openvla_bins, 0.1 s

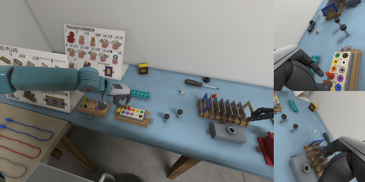R 411 136 393, 1 67 74, -26 -72 65, 96, tips 15 -12 123, 21 106 124, 4 106 125. L -63 61 585, 1 67 74, -82 42 -38, 9, tips 15 -30 124, 15 -64 126, 6 -44 74. Base. Head 15 48. Camera 577, 0 -67 -74

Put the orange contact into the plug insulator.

128 128 128 128 128 128 255 128 128 128 128 128 128 128 128 128 112 128 129 128 128 128 25 128 128 128 128 128 128 128 128 128 128 128 128 128 128
